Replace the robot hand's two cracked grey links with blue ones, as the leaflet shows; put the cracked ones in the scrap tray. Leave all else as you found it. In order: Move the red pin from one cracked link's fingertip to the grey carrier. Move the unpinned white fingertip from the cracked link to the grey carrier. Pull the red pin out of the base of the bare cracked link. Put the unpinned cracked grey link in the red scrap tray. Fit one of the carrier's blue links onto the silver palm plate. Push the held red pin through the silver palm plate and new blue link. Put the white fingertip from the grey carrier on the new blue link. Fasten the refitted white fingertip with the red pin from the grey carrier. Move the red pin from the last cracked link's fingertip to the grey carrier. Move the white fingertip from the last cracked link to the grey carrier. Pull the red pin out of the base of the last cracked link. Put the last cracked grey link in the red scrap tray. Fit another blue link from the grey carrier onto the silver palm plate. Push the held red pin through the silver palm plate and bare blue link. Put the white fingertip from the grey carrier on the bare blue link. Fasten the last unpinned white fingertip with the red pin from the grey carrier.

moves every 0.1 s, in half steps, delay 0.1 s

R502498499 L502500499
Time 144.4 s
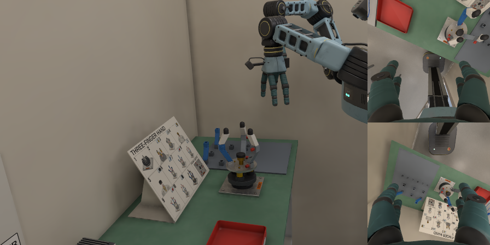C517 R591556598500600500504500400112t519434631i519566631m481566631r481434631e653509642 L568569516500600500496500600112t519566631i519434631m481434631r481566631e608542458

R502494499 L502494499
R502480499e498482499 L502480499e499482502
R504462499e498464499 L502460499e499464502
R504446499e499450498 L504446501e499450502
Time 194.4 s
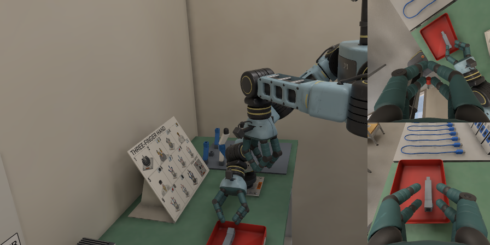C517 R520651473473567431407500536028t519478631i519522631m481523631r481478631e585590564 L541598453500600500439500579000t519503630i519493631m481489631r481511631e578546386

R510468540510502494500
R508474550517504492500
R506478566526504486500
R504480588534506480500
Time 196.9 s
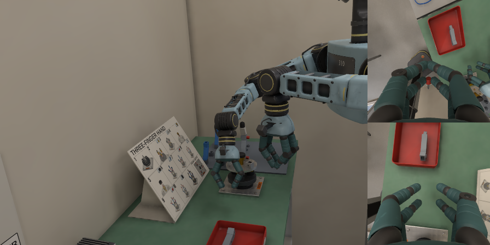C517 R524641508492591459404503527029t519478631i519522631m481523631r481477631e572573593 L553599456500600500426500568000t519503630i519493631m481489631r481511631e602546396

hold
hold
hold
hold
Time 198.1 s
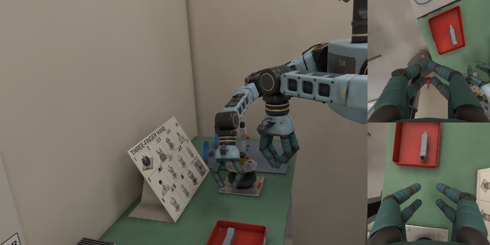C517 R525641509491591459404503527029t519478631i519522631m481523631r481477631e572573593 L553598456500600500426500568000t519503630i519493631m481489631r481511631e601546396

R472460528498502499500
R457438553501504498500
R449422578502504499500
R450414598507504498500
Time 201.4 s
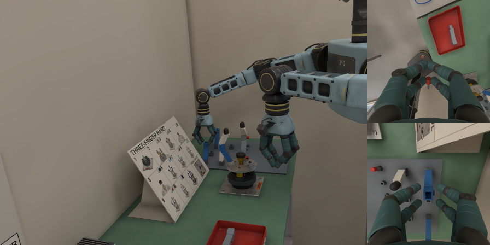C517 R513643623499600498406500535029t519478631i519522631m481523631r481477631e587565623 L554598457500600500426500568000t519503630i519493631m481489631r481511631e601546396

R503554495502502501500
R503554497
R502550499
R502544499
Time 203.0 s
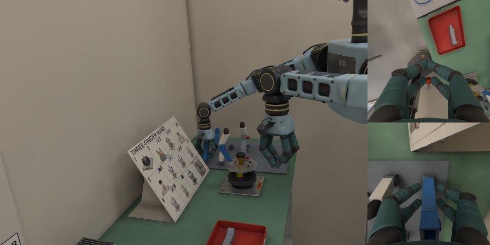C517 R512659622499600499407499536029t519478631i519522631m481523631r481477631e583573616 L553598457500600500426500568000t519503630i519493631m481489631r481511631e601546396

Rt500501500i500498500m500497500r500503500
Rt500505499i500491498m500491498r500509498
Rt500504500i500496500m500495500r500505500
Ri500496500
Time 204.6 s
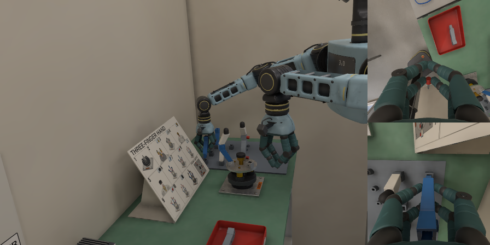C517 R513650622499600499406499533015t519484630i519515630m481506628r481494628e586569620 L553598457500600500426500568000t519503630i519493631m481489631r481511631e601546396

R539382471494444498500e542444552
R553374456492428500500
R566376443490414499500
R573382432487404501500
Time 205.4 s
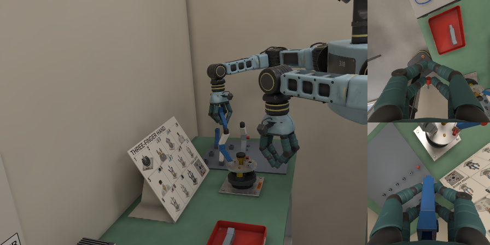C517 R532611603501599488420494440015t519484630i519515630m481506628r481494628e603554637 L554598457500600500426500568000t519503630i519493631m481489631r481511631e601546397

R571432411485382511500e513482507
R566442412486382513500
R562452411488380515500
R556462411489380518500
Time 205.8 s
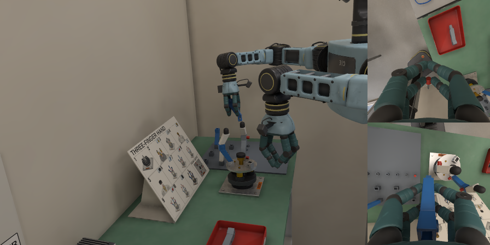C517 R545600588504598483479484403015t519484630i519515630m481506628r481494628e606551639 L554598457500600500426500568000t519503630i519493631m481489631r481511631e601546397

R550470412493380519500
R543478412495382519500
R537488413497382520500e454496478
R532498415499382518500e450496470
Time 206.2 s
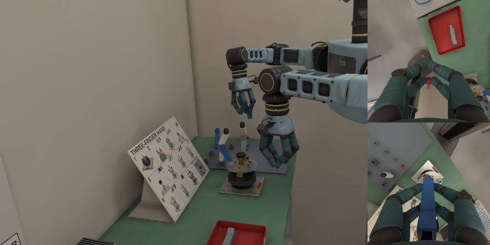C517 R553595572505598483550483415015t519484630i519515630m481506628r481494628e603551637 L554598457500600500426500568000t519503630i519493631m481489631r481511631e601546397

R525508418501382519500
R519520420506384518500
R511534424508384517500
R505548427509384515500
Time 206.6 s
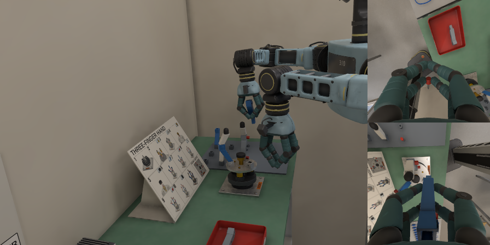C517 R557597558505599489595492470015t519484630i519515630m481506628r481494628e594551631 L554598457500600500426500568000t519503630i519493631m481489631r481511631e601546397

R497572431509386513500e440522443
R493592438510390511500
R491610454508404508500
R493616469507424506500
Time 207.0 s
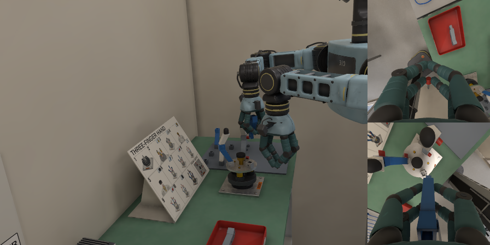C517 R556611546503600498593498537015t519484630i519515630m481506628r481494628e582555621 L553598456500600500426500568000t519503630i519493631m481489631r481511631e601546397

R496604484503452505500
R499580496501476504500
R501548502
R503522505499498502500
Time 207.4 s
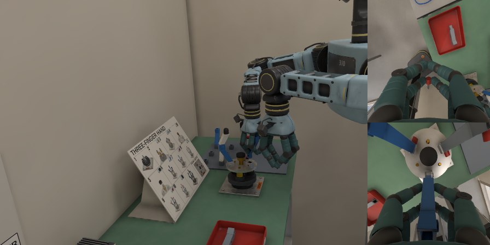C517 R555628543501600501578499562015t519484630i519515630m481506628r481494628e579562615 L553598456500600500426500568000t519503630i519493631m481489631r481511631e601546397

R503506503
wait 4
R501500502
hold
R501500502
hold
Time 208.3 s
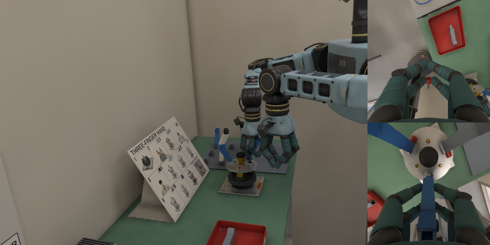C517 R555629544501600501578499562015t519484630i519515630m481506628r481494628e579564615 L554598456500600500426500568000t519503630i519493631m481489631r481511631e601546397

hold
R503506503496498501500
R505514503493496502500
R505522503
R503526503498498501500
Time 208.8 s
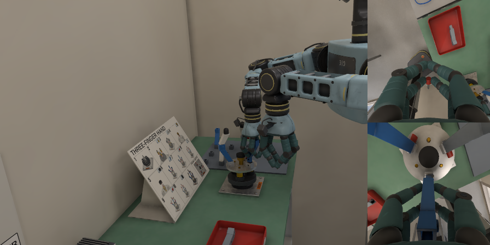C517 R555631544500600498577501563015t519484630i519515630m481506628r481494628e580564616 L553598456500600500426500568000t519503630i519493631m481489631r481511631e601546397

R501528502
R502528501
R502518501
hold
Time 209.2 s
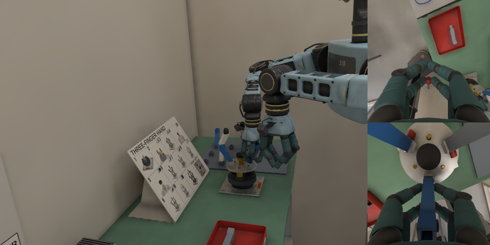C517 R555636544500600498577501564015t519484630i519515630m481506628r481494628e581566616 L553598456500600500426500568000t519503630i519493631m481489631r481511631e601546397

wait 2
R501502502t500506499i500490497m500495498r500505498
Rt500501500i500501500m500499500r500499500
Rt500498500i500502500m500502500r500498500
Rt500496500i500504500m500504500r500496500
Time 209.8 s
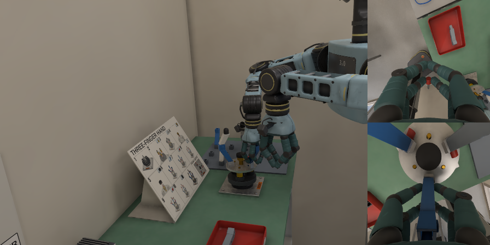C517 R555636544500600498577502564016t519483631i519516631m481506628r481494628e581567616 L554598456500600500426500568000t519503630i519493631m481489631r481511631e601546397

Rt500493500i500505500m500511501r500490501
Rt500493500i500506500m500512502r500488502
R504498501t500498500i500503500m500511502r500489502
hold
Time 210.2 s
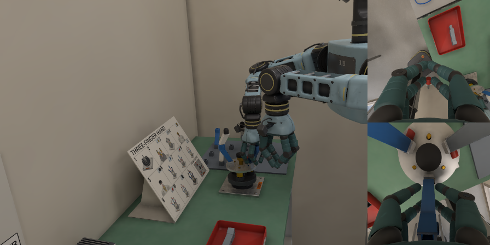C517 R555637544500600498577502564028t519477631i519521631m481515629r481485629e581567616 L553598456500600500426500568000t519503630i519493631m481489631r481511631e601546397

Rm500504501r500496501
R502498501m500503501 L501500502
R502492501 L498506514
R502484501r500499500 L494518531
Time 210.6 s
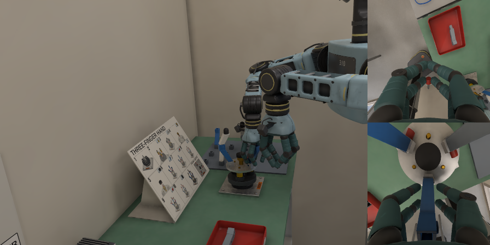C517 R555637544500600498577502564029t519478631i519522631m481521631r481479631e581567616 L553598456500600500426500568000t519503630i519493631m481489631r481511631e601546397

R501466502 L485532558
R501446502 L474546586
R499428504e495462505 L464558606499502502500
R499420502e495460505 L459564618503504503500
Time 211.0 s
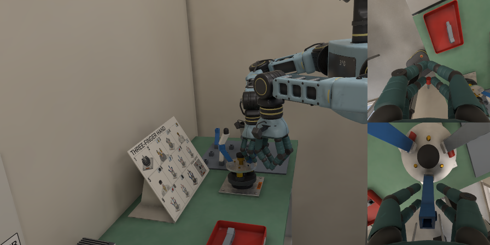C517 R555631544500600498577502564028t519478631i519522631m481522631r481478631e581565617 L551603465501600500426501568000t519503630i519493631m481489631r481511631e593546401

R501420504500506500500 L458566621505508503500
R500422506501518498500 L460566622509510504500
R498422516501540498500 L462568622511512507500
R490418530501566498500 L466568623513512507500
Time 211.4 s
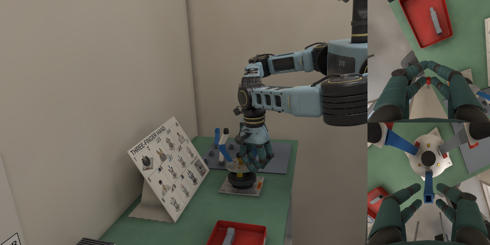C517 R555618545499600498579502561028t519478631i519522631m481522631r481478631e580558618 L543615485500600501429499571000t519503630i519493631m481489631r481511631e577550417

R484416547501588498500 L468568624513512507500e454538596
R478422562501604498500 L472568625514512508500e462538600
R476434570501612498500 L477568626514512508500
R475446574500616500500 L481568627515508506500
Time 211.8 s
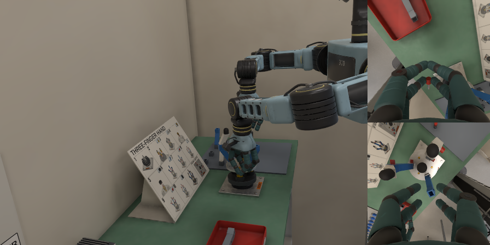C517 R552603552499600498598501518028t519478631i519522631m481522631r481478631e584553623 L536627507498600508435493575000t519503630i519493631m481489631r481511631e568557434

R477460574500618500500e535482532 L493562624513504505500
R477472574500618500500e534488529 L505554615511502505500
R477486574501616498500e534490527 L520540596
R475496574500616500500 L532522568
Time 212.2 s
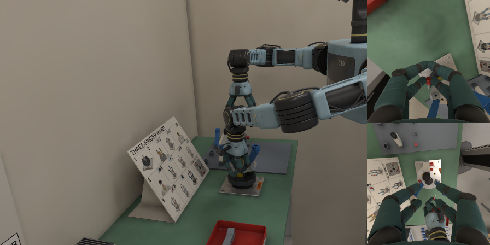C517 R547596565498600498586501449028t519478631i519522631m481522631r481478631e591550629 L534639529497599514438487577000t519503630i519493631m481489631r481511631e565564453

R477506574498616499500 L533508542
R477516573498616499500
R477528573498616499500
R477538573499618498500
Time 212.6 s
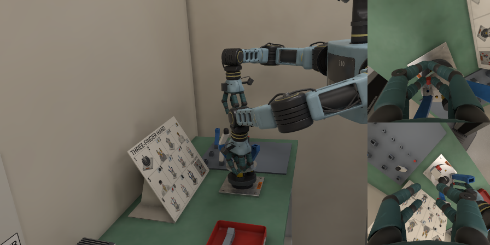C517 R542596579498600498531499405028t519478631i519522631m481522631r481478631e597550634 L538642539495599516438485577000t519503630i519493631m481489631r481511631e565567460

R477548573499618498500 L502500499
R479556573498616499500e522510512
R481568572498616499500e518512509
R481576572498616499500e516512508
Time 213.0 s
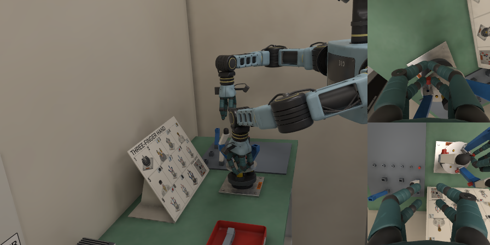C517 R537605592499600498461498408028t519478631i519522631m481522631r481478631e601552636 L539642539495599516438484577000t519503630i519493631m481489631r481511631e565567460

R482588568499616498500
R482598568499616498500
R484608562501616498500
R487616559501612498500
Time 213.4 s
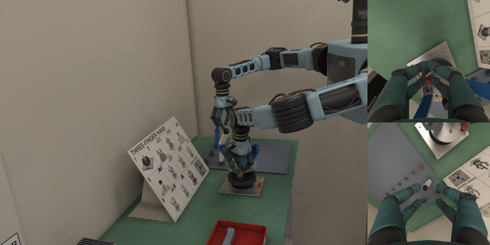C517 R534620605499600498410499456028t519478631i519522631m481522631r481478631e603555637 L539642539495599516438484577000t519503630i519493631m481489631r481511631e565567460

R489610549500602500500
R493598535500586500500
R496578522499566502500
R500558508499542502500
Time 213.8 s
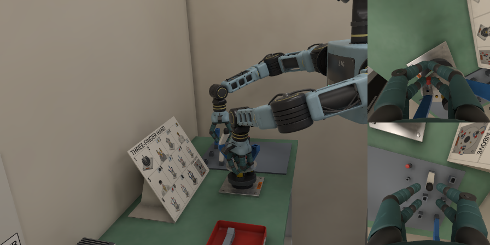C517 R531639614500600498402501518028t519478631i519522631m481522631r481478631e602561636 L539642539495599516438484577000t519503630i519493631m481489631r481511631e565567460

R502538501501522502500
hold
hold
hold
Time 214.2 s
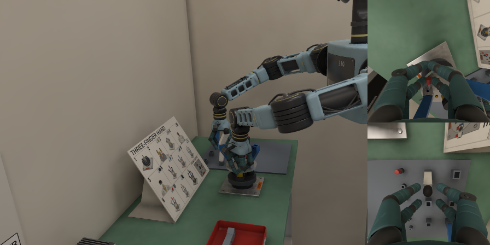C517 R531648616500600498407500537028t519478631i519522631m481522631r481478631e601564634 L539642539495599516438484577000t519503630i519493631m481489631r481511631e565567460

hold
R502498499500500500500
hold
L503498497
L502498494
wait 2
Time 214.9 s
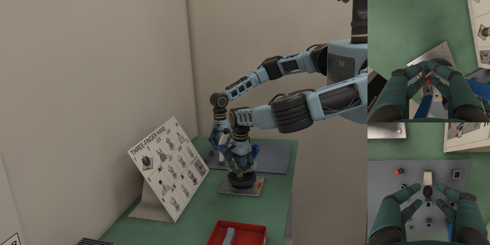C517 R531648616499600498407500537028t519478631i519522631m481522631r481478631e601564634 L539642539495599516438484577000t519503630i519493631m481489631r481511631e565567459

hold
R502514494 L508500502500502500500
R502530492 L513500505501504498500
R504544491 L514500508
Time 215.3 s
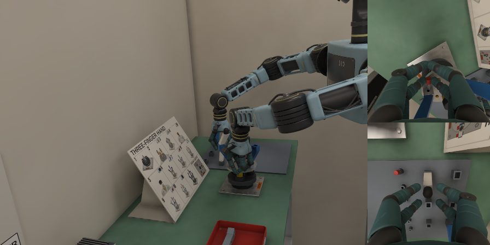C517 R531649615499600498407500537028t519478631i519522631m481522631r481478631e600565634 L539642539496599516439485577000t519503630i519493631m481489631r481511631e565567459

R503548495e485514486 L514498508
R503546495 L511498505
R503540497
R503526497
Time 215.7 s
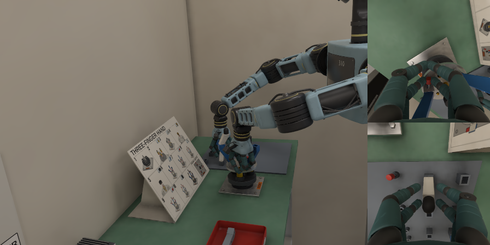C517 R531658614500600498407500537028t519478631i519522631m481522631r481478631e598567632 L541642541497599516439485578000t519503630i519493631m481489631r481511631e565567460

hold
hold
hold
hold
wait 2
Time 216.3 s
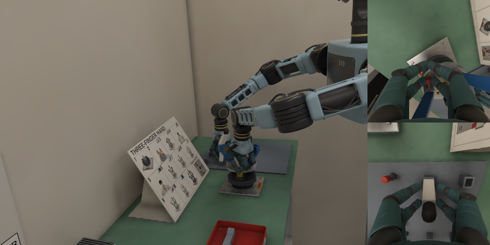C517 R531660614499600498407500537028t519478631i519522631m481522631r481478631e597569631 L541642541497599516439485578000t519503630i519493631m481489631r481511631e565567461

R502496494
hold
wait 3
R504498501 L508500502
L513500507
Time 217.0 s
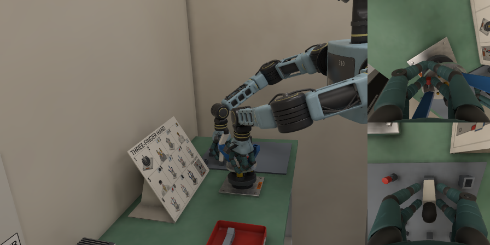C517 R531660614499600498407500537028t519478631i519522631m481522631r481478631e597569631 L541642541497599516439485578000t519503630i519493631m481489631r481511631e565567461

R504498501 L518498511
L518498511
hold
hold
